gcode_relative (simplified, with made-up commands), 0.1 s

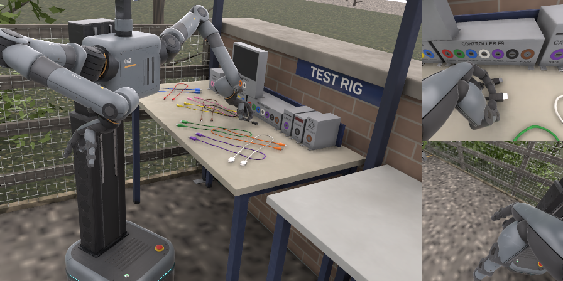R 280 -437 1021, 4 -46 -89, -97 19 -14, 71, tips 17 -13 122, 29 105 124, 6 44 75, -13 40 67. L 351 540 869, 46 -13 -88, -5 -99 12, 4, tips 16 -31 107, 25 -58 110, 6 -45 64, -14 -42 56. Base. Camera 1115 -1127 1568, -45 79 -41, 85 52 7

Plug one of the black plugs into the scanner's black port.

T1 G91 G1 X0.0 Y0.0 Z0.0 A0.0 B0.0 C0.0 S71.0
T2 G91 G1 X-1.7 Y-2.5 Z7.9 A0.0 B0.0 C0.0 S0.0
